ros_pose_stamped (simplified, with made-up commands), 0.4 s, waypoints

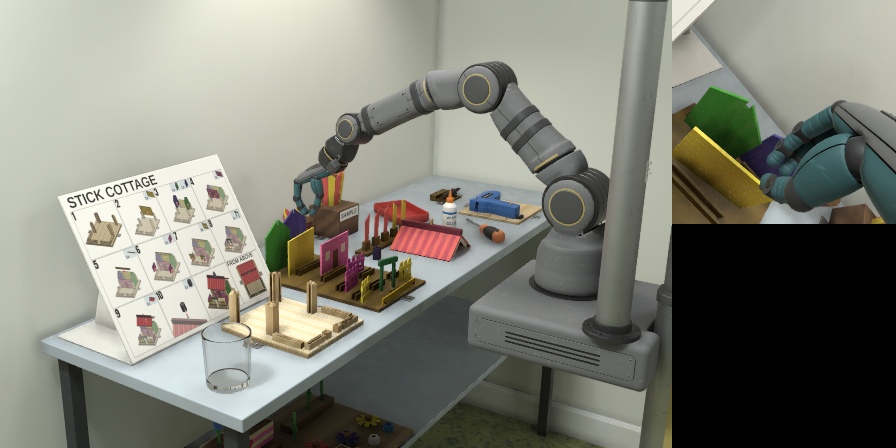R 646 -1 130, 0 -1 -100, 100 9 0, 8, tips 13 30 103, 18 49 105, 3 51 105. Base. Camera -380 1413 653, 53 -79 -30, -83 -56 0
pose: {position: {x: 0.6459, y: -0.0014, z: 0.1302}, orientation: {x: 0.675, y: 0.738, z: -0.003, w: 0.000}}
gripper: {position: 0.0076}
thumb: {thumb_x: 0.0132, thumb_y: 0.0297, thumb_z: 0.1032}
index: {index_x: 0.0177, index_y: 0.0490, index_z: 0.1045}
middle: {middle_x: 0.0035, middle_y: 0.0508, middle_z: 0.1049}
base: {forward: 0.0000, left: 0.0000, turn_left: 0.000}

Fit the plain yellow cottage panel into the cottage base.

pose: {position: {x: 0.6562, y: -0.0066, z: 0.1083}, orientation: {x: 0.674, y: 0.739, z: -0.001, w: 0.002}}
gripper: {position: 0.0154}
thumb: {thumb_x: 0.0122, thumb_y: 0.0251, thumb_z: 0.1048}
index: {index_x: 0.0177, index_y: 0.0528, index_z: 0.1050}
middle: {middle_x: 0.0035, middle_y: 0.0536, middle_z: 0.1053}
